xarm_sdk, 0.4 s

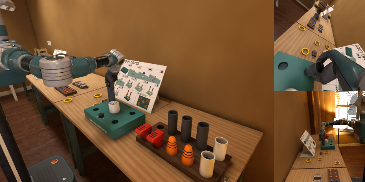R 472 -309 159, 0 1 -100, 25 97 1, 37, tips 16 19 125, 24 71 125, 6 71 125, -10 43 56, -22 42 51. Base. Camera -3 -1101 498, 60 70 -37, 74 -67 -5
arm.set_servo_cartesian([471.6, -309.1, 159.0, 179.6, -0.1, 165.4])
arm.set_gripper_position(331)
arm.move_thumb(15.9, 18.7, 124.6)
arm.move_index(24.1, 71.4, 125.4)
arm.move_middle(6.1, 70.7, 125.3)
arm.move_ring(-9.8, 43.0, 55.7)
arm.move_little(-22.2, 42.1, 50.8)
base.move(0.0, 0.0, 0.0)

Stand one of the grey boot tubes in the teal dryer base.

arm.set_servo_cartesian([472.2, -312.8, 184.0, 179.6, -0.1, 164.4])
arm.set_gripper_position(414)
arm.move_thumb(15.9, 13.6, 124.6)
arm.move_index(24.2, 78.5, 125.4)
arm.move_middle(6.1, 78.2, 125.3)
arm.move_ring(-9.8, 42.5, 57.6)
arm.move_little(-21.5, 41.1, 51.9)
base.move(0.0, -0.1, 0.0)
